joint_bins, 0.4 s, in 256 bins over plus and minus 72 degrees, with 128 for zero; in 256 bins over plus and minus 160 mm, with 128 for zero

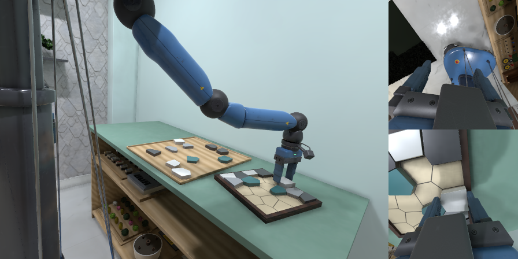R joints 85 41 48 0 -90 -108, 134 -796 808, 0 0 -100, 39 -92 0, 59. L joints 2 -17 127 0 -111 -2, 321 225 817, 0 0 -100, 0 -100 0, 94. Torso joints 657. Base. Camera -563 -367 1133, 97 -8 -23, -6 -99 11

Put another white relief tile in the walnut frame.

128 128 126 128 130 128 134 128 128 128 128 128 128 255 128 128 128 128
